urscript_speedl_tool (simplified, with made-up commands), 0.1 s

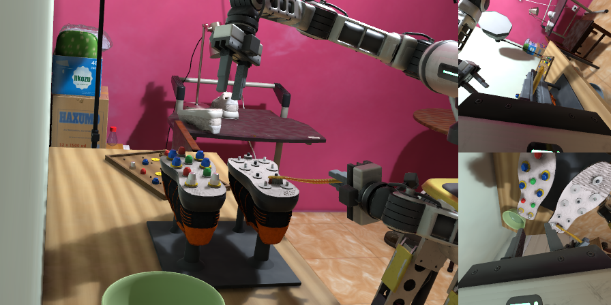R 27 214 1170, -7 88 -46, 65 39 65, 40. L 264 361 1120, -39 7 92, 17 98 0, 8. Base. Camera 1350, 3 28 96, 99 -12 0

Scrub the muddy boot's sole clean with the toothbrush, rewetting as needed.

right: speedl(in_tool([0.000, 0.000, 0.000, 0.00, 0.00, 0.00]), a=5)
right: rq_move(162)
left: speedl(in_tool([0.129, 0.010, -0.050, 0.00, 0.00, 0.00]), a=5)
left: rq_move(255)
set_base([0.000, 0.000, 0.00])
